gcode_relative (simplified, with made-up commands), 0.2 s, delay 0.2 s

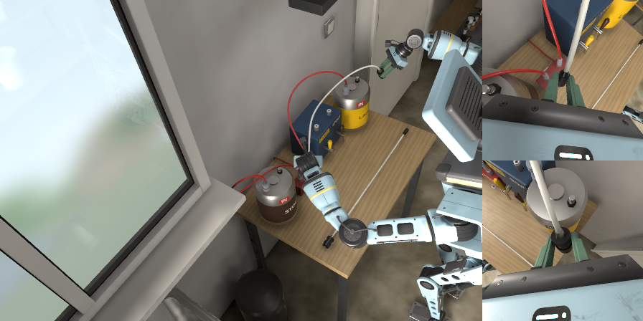R 625 -415 1068, 47 38 -80, 71 -70 9, 31. L 659 180 1039, 34 -55 -76, -87 -50 -2, 16. Base. Camera 13 1133 2525, 47 -42 -78, -79 -59 -16

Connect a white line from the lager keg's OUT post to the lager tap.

T1 G91 G1 X18.2 Y13.4 Z6.0 A5.5 B-2.3 C-7.5 S21.6
T2 G91 G1 X17.9 Y-50.8 Z5.6 A-5.4 B-1.1 C6.1 S0.0
